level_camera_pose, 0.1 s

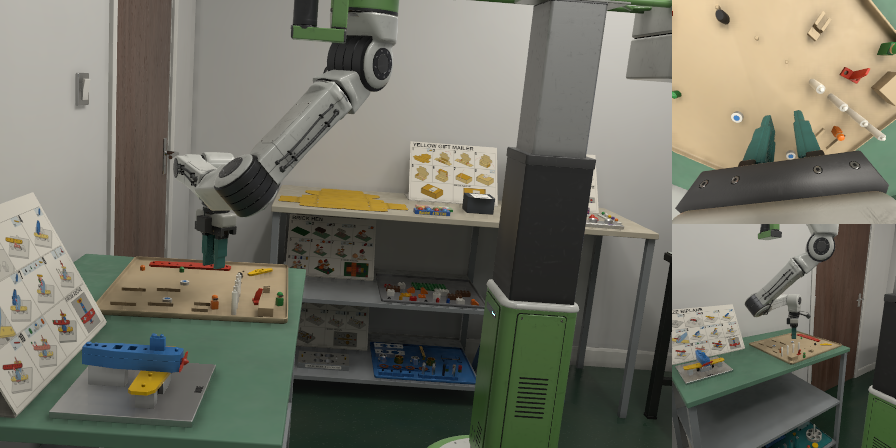R -259 446 1672, -1 100 0, 76 1 -64, 29. Base. Camera 528, 1 20 98, 100 -7 0
R435611668499600500576501436029 B500500500

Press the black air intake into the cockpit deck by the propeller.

R440613683500600500582501443029
